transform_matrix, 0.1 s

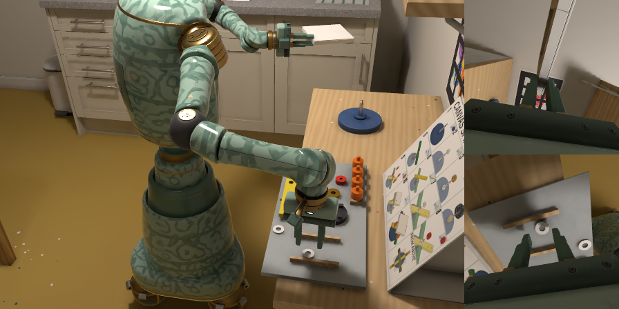R 159 -730 57, 2 0 -100, -82 57 -1, 38. L 539 72 175, 94 -35 -3, 3 0 100, 15. Base. Camera -225 -1453 870, 23 79 -57, 95 -31 -5
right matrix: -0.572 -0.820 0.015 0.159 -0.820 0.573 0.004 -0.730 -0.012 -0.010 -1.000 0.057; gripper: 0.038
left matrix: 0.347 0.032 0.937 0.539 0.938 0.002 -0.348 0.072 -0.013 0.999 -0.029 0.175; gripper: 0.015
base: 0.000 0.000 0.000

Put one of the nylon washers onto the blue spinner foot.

right matrix: -0.573 -0.819 0.015 0.158 -0.819 0.573 0.006 -0.730 -0.014 -0.008 -1.000 0.048
left matrix: 0.347 0.029 0.937 0.539 0.938 0.001 -0.347 0.073 -0.011 1.000 -0.027 0.175; gripper: 0.007
